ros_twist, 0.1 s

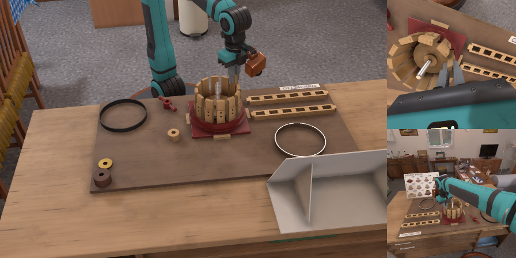R 451 283 164, 0 0 -100, -58 82 0, 11. Camera 1721 183 1049, -75 -3 -66, 0 100 -4

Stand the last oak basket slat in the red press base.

twist: {linear: {x: -0.003, y: 0.000, z: -0.020}, angular: {x: 0.00, y: 0.00, z: 0.00}}
gripper: {position: 0.000}
